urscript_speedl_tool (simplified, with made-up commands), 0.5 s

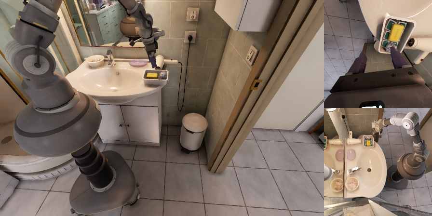R -58 397 822, 14 99 6, -26 -2 96, 69. Camera 583, 0 69 73, 100 0 0

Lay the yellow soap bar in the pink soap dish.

speedl(in_tool([0.020, 0.127, 0.127, -0.06, -0.17, 0.51]), a=5)
rq_move(68)
